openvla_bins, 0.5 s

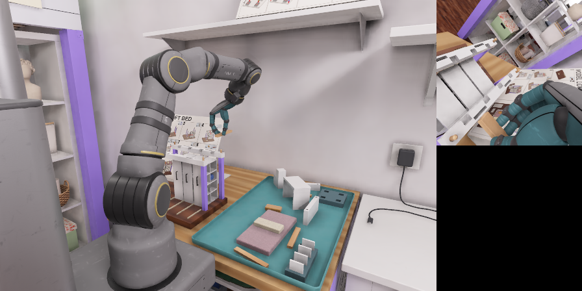R 8 -46 894, 9 95 29, -86 -7 50, 11, tips 13 29 105, 20 52 105, 5 52 106. Base. Camera 438, -2 -97 -26

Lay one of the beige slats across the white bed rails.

35 128 136 129 135 130 0 128 128 128 128 128 128 128 128 128 128 128 128
